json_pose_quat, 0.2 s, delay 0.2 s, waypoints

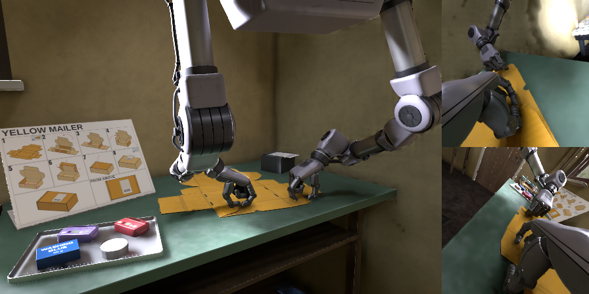R 252 -180 771, 0 12 -99, -1 99 12, 27, tips 16 17 108, 23 75 109, 5 44 74, -11 40 66, -27 37 60. L 252 32 776, 0 -12 -99, -1 99 -12, 0, tips 17 -39 103, 22 -55 106, 5 -44 68, -11 -41 61, -27 -38 55. Base. Camera -532 334 1109, 94 -29 -17, -30 -95 -3
{"right": {"position": [0.252, -0.180, 0.771], "rotation": [0.002, -0.004, 0.998, 0.061], "gripper": 0.027, "thumb": [0.016, 0.017, 0.108], "index": [0.023, 0.075, 0.109], "middle": [0.005, 0.044, 0.074], "ring": [-0.011, 0.040, 0.066], "little": [-0.027, 0.037, 0.060]}, "left": {"position": [0.252, 0.032, 0.776], "rotation": [0.000, 0.003, -0.998, 0.060], "gripper": 0.000, "thumb": [0.017, -0.039, 0.103], "index": [0.022, -0.055, 0.106], "middle": [0.005, -0.044, 0.068], "ring": [-0.011, -0.041, 0.061], "little": [-0.027, -0.038, 0.055]}, "base": [0.000, 0.000, 0.000]}

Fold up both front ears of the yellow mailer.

{"right": {"position": [0.252, -0.173, 0.771], "rotation": [-0.001, -0.011, 0.998, 0.063], "gripper": 0.028, "thumb": [0.016, 0.016, 0.109], "index": [0.024, 0.075, 0.110], "ring": [-0.011, 0.040, 0.067]}, "left": {"position": [0.251, 0.029, 0.773], "rotation": [0.001, 0.003, -0.998, 0.068], "gripper": 0.012, "thumb": [0.014, -0.025, 0.111], "index": [0.022, -0.062, 0.110], "middle": [0.005, -0.044, 0.075], "ring": [-0.011, -0.040, 0.066], "little": [-0.027, -0.037, 0.059]}}
